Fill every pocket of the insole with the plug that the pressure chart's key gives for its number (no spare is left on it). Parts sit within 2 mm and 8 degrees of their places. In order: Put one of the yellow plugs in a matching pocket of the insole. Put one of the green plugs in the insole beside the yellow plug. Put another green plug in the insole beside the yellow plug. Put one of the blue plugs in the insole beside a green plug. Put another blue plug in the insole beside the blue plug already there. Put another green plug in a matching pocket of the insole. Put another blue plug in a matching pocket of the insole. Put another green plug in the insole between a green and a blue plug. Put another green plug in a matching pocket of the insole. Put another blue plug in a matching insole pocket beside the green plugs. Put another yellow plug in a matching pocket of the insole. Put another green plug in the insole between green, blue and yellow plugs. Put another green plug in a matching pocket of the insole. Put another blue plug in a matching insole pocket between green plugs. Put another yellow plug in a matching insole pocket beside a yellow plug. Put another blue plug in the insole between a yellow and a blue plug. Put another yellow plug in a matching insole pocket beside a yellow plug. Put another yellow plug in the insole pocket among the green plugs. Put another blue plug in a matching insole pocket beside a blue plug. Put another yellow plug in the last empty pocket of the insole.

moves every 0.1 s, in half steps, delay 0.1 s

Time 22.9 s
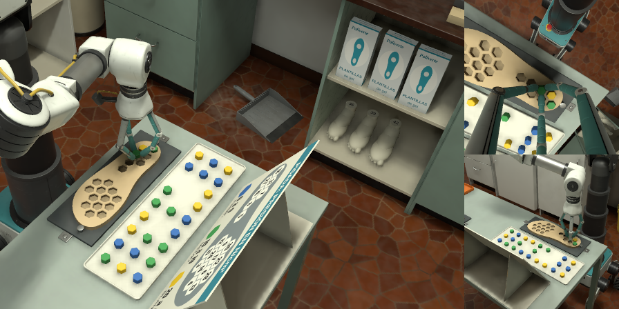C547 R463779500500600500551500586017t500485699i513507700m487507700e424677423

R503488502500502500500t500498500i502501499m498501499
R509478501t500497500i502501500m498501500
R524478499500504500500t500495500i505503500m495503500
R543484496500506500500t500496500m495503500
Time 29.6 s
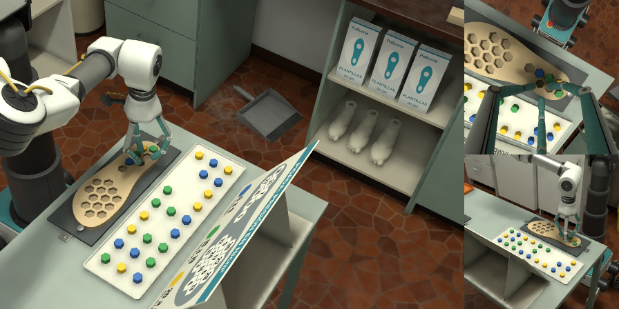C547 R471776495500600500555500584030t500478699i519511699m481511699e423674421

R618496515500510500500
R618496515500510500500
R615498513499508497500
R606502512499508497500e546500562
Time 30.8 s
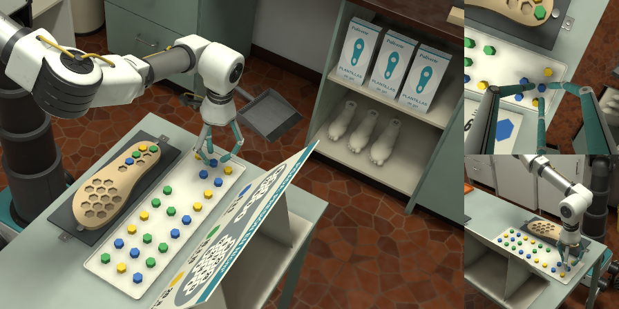C547 R510778500500600500565500576032t500478699i519511699m481511699e442675445

R501514503t500501500i498499500m502499500
R502528501t500503500i496498500m504498500
R501526503
R499510502t500503500i496498500m504498500
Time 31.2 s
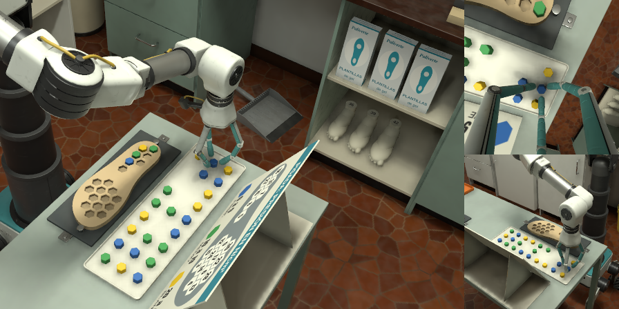C547 R511781500500600500565500576026t500480699i517510699m483509699e442677446

R499498502t500503500i496498500m504498500
Rt500503500i496498500
Rt500503500i496498500m504498500
Rt500503501i496497500m504498500
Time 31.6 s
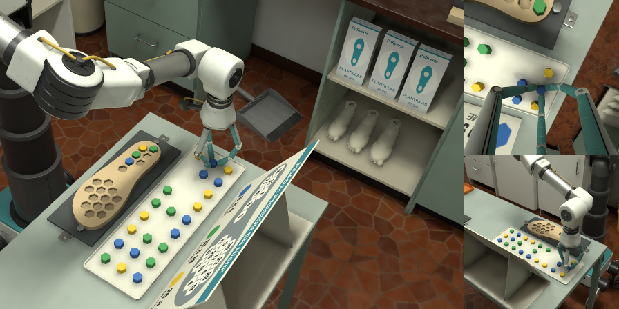C547 R511782500500600500565500576017t500483699i512507700m487507699e442678447

Rt500499501i499499500m501500500
R499496502t500503499i494496498m505497498
R499490502t500507497i490495496m509495496
R499482502
R488472500t500508498i490494496m510495497
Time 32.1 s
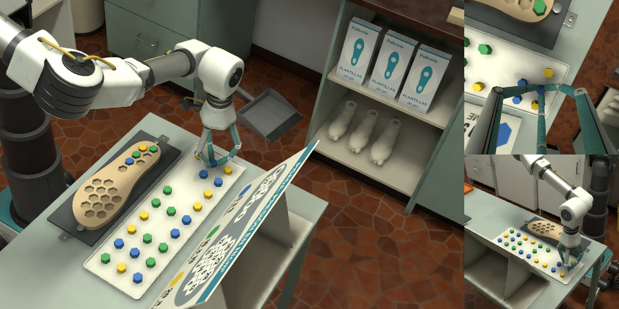C547 R511781500500600500565500576015t500484699i511506700m488506699e442677446

R475466498500498500500t500507498
R451468495500494500500
R429476488500492500500m509494496e471480441
R405486482500490500500
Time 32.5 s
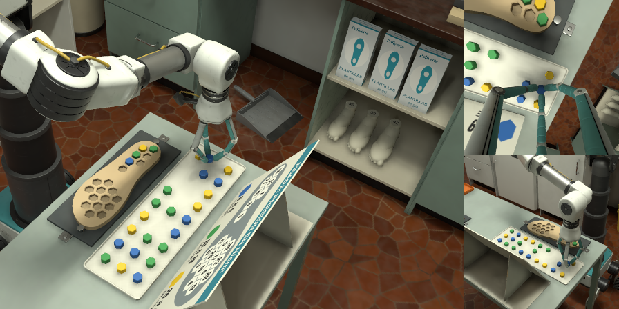C547 R507776499501600500564500577014t500485699i511506699m489507699e440675441

R390492480499492502500
R381496479501492503500
R381498479501492503500
R379500478500490500500
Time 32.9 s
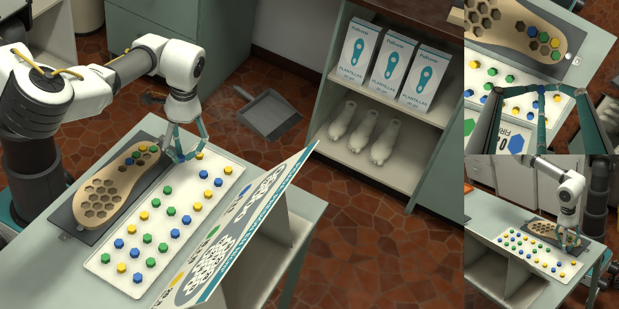C547 R488774495501600500560500580014t500485699i511506699m489506699e431673428

R382500480500490500500e438496442
R390500483499492502500
R405500485501492503500
R429502488499492502500
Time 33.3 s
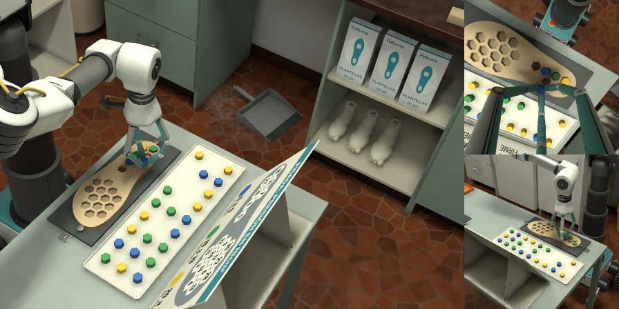C547 R466774491501600500555499584014t500485699i511506699m489506699e420673417

R452506493499492502500
R473504497
R490502501
hold
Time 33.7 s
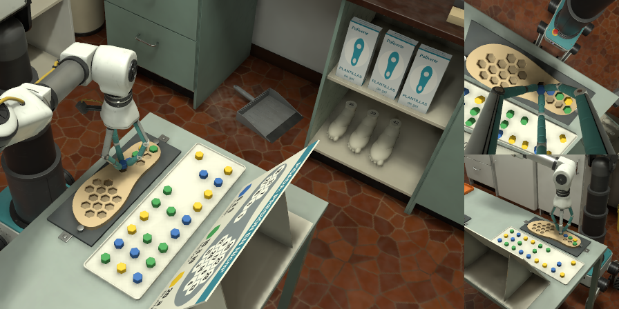C547 R456775488500600500551500586014t500485699i511506699m489506699e414673413

hold
hold
R500504504
R501512506
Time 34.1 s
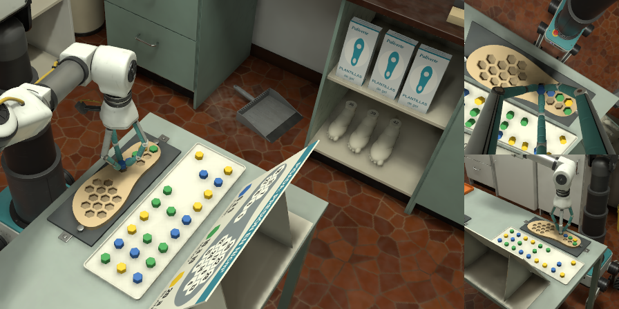C547 R456775488500600500551500586014t500485699i511506699m489506699e414673413

R501516506
R501514503
R499508502
R499504502
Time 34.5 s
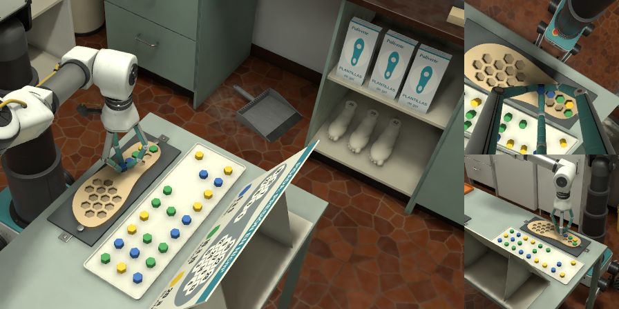C547 R456778489500600500551500586014t500485699i511506699m489506699e414675414

hold
hold
hold
Rt500504499i495497498m504497499
R499500502t500501500i500500501m500500501
